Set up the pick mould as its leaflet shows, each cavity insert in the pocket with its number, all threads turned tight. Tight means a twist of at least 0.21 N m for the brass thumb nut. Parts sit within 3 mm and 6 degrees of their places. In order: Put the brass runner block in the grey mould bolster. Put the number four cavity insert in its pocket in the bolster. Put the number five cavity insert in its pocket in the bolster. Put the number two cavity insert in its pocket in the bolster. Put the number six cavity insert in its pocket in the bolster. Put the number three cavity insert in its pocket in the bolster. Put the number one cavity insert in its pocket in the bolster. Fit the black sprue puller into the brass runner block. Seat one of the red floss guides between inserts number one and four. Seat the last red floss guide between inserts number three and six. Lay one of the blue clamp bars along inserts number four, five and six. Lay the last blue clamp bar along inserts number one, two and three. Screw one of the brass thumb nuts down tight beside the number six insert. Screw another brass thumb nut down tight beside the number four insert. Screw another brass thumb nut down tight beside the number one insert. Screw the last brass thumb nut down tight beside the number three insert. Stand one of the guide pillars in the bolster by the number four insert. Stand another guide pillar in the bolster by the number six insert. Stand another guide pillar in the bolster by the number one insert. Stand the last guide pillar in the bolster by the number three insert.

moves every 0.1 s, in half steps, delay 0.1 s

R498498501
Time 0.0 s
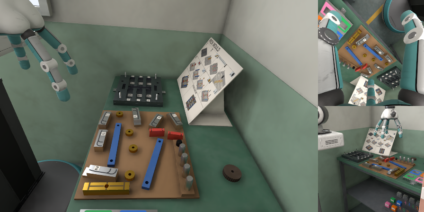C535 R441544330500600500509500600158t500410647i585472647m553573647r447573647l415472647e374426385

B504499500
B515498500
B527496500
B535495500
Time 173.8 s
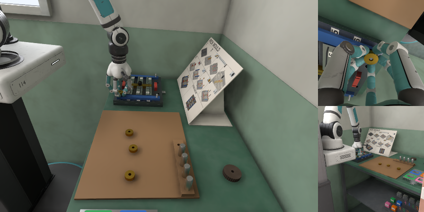C535 R463612440500600500418500557024t500481645i519493645m512516646r488517645l481494645e417462415

R499496498502606499500t500515491i477509485m485480484r513480485l521507486
R499496498502606499500t500516491r513479485l522508486
R499496498500606500500i477510484
R499496498500604500500
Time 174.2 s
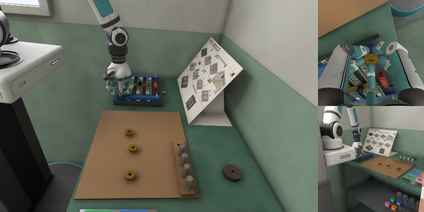C535 R463612440500600500484500599024t500481645i518493645m512516645r489517645l482494645e417461415

R499496498500604500500
R500496500500606500500
R500496500500606500500
R499496498502606499500
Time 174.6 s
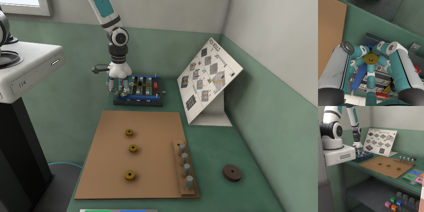C535 R463612440500600500558500581023t500481645i518493645m512516645r488516645l482493645e417462415

R499496498502606499500
R499496498500606500500
R500496497500606500500
R500496497500604500500i478511484m485480484l521509486
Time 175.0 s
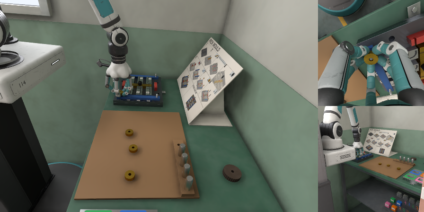C535 R463612440500600500599500515023t500481645i518493645m512516645r488516645l482493645e417462415

R499496498500604500500
R499496498500606500500
R500496497500606500500
R500496497500606500500
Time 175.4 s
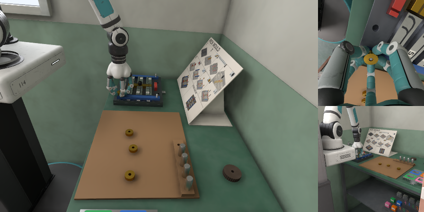C535 R463612440500600500580500440023t500481645i518493645m511516645r488516645l482493645e417462415

R499496498499606498500
R499496498499606498500
R498496497502604499500
R498496497502604499500i478511485m486479485r513479485l521510486
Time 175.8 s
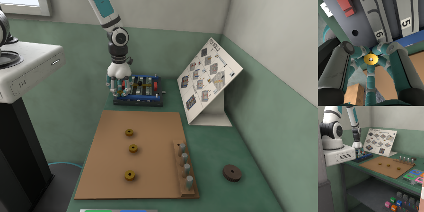C535 R463612440500600500514500401023t500481645i518493645m511516645r488516645l481493645e417462415

R498496497500606500500
R499496498500606500500
R498496497500594500500
R498496497500576500500
